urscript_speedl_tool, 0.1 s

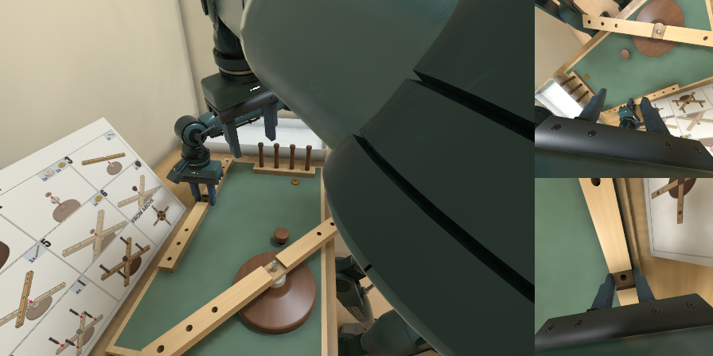R -183 450 542, 0 100 0, -98 0 17, 32. L -28 190 382, 4 97 25, -83 17 -54, 59. Base. Camera 474, -1 57 82, 100 2 0

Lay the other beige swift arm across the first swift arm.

speedl(in_tool([0.000, 0.000, 0.000, -0.03, 0.01, 0.00]), a=5) # right
rq_move(255) # right
speedl(in_tool([0.000, 0.000, 0.000, 0.00, 0.00, 0.00]), a=5) # left
rq_move(118) # left
set_base([0.000, 0.000, 0.00])
